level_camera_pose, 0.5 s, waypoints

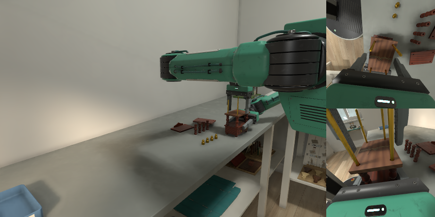R 354 328 985, -72 26 -64, -66 -1 75, 72. L 356 251 986, -1 100 0, -66 0 75, 82. Base. Camera 371, -1 23 97, 100 3 0
R589582496428526436434499575072 L589563497499600500434500575082 B500500500

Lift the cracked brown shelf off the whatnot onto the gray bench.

R589583496427526436434500575062 L589565497499600500434500575082
